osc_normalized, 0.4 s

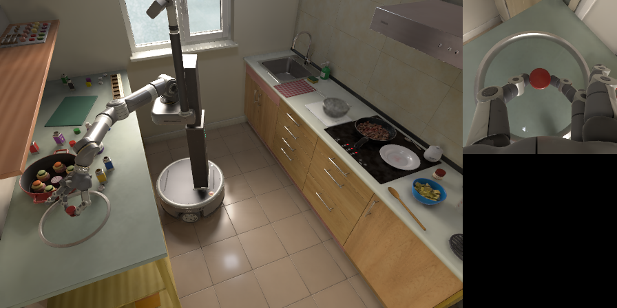R 378 865 132, 30 56 -77, 91 -40 7, 35, tips 0 -31 175, 30 105 172, 0 27 178, -30 95 176. Base. Camera -294 1589 1122, -3 -73 -68, -100 4 0

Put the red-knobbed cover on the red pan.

[0.274, -0.328, 0.179, 0.003, 0.023, -0.183, 0.74, 0.000, 0.000, 0.000, 0.000, 0.000, 0.000, 0.000, 0.000, 0.000, 0.000, 0.000, 0.000, 0.000, 0.000, 0.000]
